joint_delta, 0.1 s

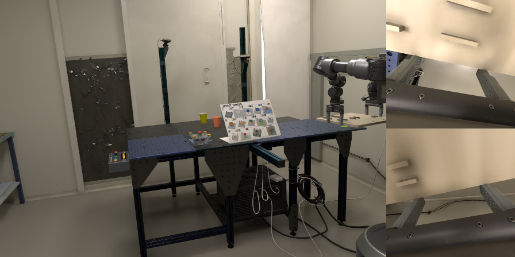R joints 95 40 -116 101 -68 -1 62, 509 -317 110, -1 -2 -100, 100 -4 -1, 102. L joints 97 1 -121 86 -61 9 -97, 526 52 110, -1 2 -100, -100 4 1, 102. Torso joints 790. Base. Camera -1034 1772 574, 90 -38 -20, -40 -91 -7

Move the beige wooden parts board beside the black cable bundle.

R499497513508516509508501 L499500516506518493514499 B500500500
